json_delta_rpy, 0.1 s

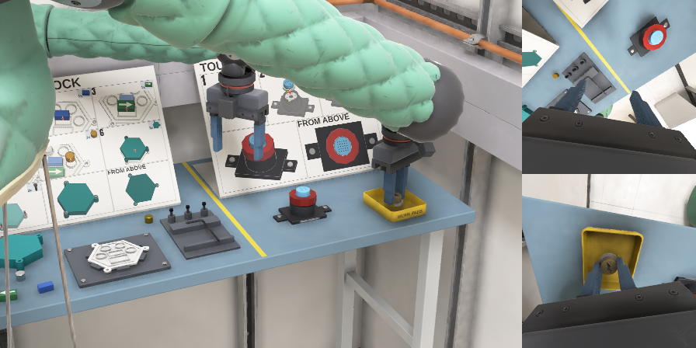R 906 -458 30, 0 0 -100, -90 44 0, 27. L 728 -177 171, 0 0 -100, -18 -98 0, 79. Base. Camera -679 -692 798, 86 29 -41, 31 -95 -1

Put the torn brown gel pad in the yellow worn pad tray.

{"right": {"position": {"x": 0.0, "y": -0.3, "z": -2.2}, "rotation": {"roll": 0.1, "pitch": 0.1, "yaw": 0.0}, "grip": 0.36}}
